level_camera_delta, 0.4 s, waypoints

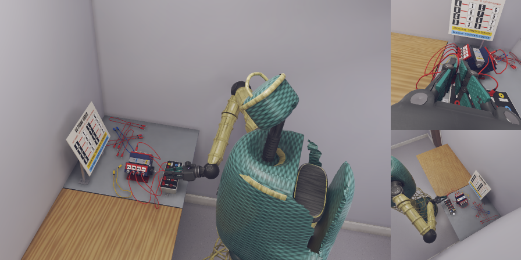R -28 1377 1252, -94 32 13, 18 14 97, 9. Base. Camera 1534, 5 65 76, 100 -8 0

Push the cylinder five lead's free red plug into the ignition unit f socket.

R537549552519498532491 B500500500
